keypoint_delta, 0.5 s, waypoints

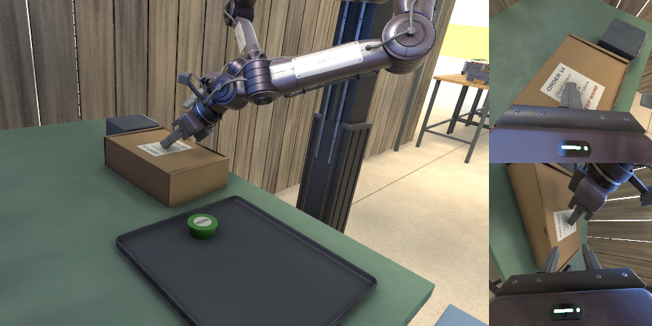R -110 264 930, -59 48 -66, -32 -88 -35, 45. L -152 313 822, -68 70 20, 27 0 96, 0. Base. Camera 408, 4 39 92, 99 -11 0

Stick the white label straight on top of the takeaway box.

R473452522539559545495520496 L500507500502500501502500501 B500500500
